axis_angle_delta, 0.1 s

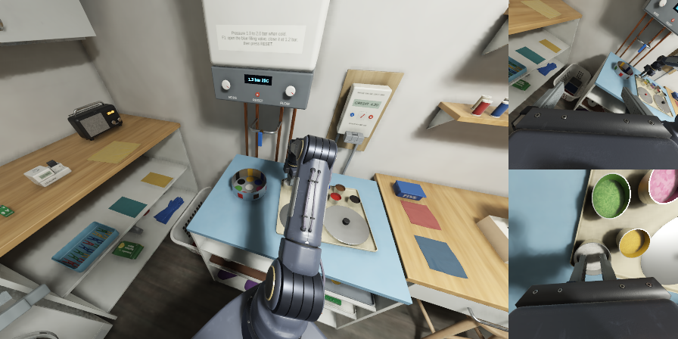R 396 -634 827, 0 0 -100, -86 50 0, 25. L 396 230 1088, 58 -70 -41, -61 -71 35, 110. Base. Head -41 41. Camera 35 -57 1487, 56 -49 -66, -66 -75 0

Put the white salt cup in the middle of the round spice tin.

right position: 0.0 0.0 -0.2; rotation: -0.89 -0.41 -0.19 0.1; gripper: 4.8
left position: 0.0 0.0 0.0; rotation: -0.69 -0.72 0.02 0.1
base: 0.0 0.0 0.0
head: 0.1 0.0
